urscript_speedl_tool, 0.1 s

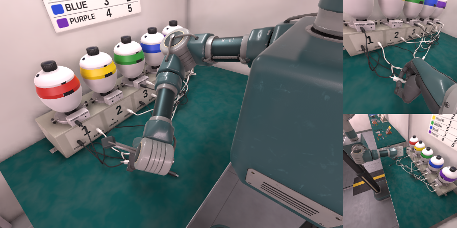R -147 492 372, -46 89 3, 5 -1 100, 1, tips 17 33 107, 19 55 109, 7 44 63, -10 42 56, -22 41 51. Base. Camera 538, -2 62 78, 100 3 0

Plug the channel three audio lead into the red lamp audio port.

speedl(in_tool([0.050, -0.066, -0.009, -0.08, 0.00, 0.16]), a=5)
rq_move(255)
set_thumb([0.000, 0.000, 0.000])
set_index([0.000, 0.000, 0.000])
set_middle([0.000, 0.000, 0.000])
set_ring([0.001, 0.018, -0.005])
set_little([0.000, 0.000, 0.000])
set_base([0.000, 0.000, 0.00])
